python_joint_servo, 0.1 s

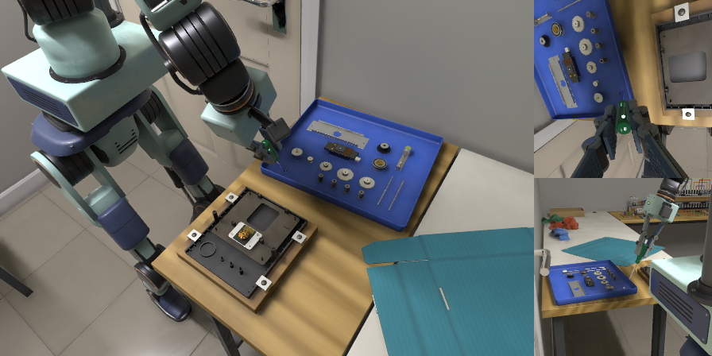R joints 26 28 18 121 24 39 -30, 431 38 134, 0 40 -91, 2 -91 -40, 16. Torso joints 389. Base. Camera 701 -335 585, -39 52 -75, 84 54 -6
arm.servo_j([0.461, 0.493, 0.323, 2.110, 0.418, 0.680, -0.530])
arm.gripper.move(0.016)
torso.move(0.389)
base.move(0.000, 0.000, 0.000)

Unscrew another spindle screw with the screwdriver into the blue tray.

arm.servo_j([0.453, 0.476, 0.317, 2.106, 0.415, 0.701, -0.507])
arm.gripper.move(0.000)
